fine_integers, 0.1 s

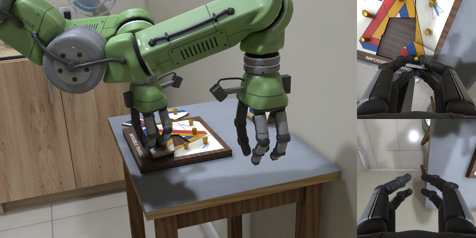R 492 -303 105, 0 0 -100, -2 100 0, 20, tips 19 -18 147, 18 18 146, -18 17 146, -18 -17 146. L 345 -66 51, 8 9 -99, 25 -96 -6, 7, tips 18 11 147, 18 -12 146, -18 -7 144, -18 6 145. Base. Camera 171 -955 462, 24 90 -37, 96 -28 -6
49214,-30274,10543,-314,31409,65,1997,1886,-1791,14660,1842,1806,14613,-1842,1727,14625,-1842,-1734,14614,34483,-6599,5060,-30375,-3895,-1388,724,1833,1115,14664,1842,-1209,14630,-1842,-659,14445,-1842,632,14457,0,0,0

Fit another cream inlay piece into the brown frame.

49194,-30285,10548,-314,31408,56,1988,1887,-1749,14652,1842,1817,14608,-1842,1672,14567,-1842,-1743,14609,34389,-6541,4204,-30519,-3234,-1229,0,1833,615,14464,1842,-508,14330,-1842,-459,14345,-1842,432,14357,9,-7,-1
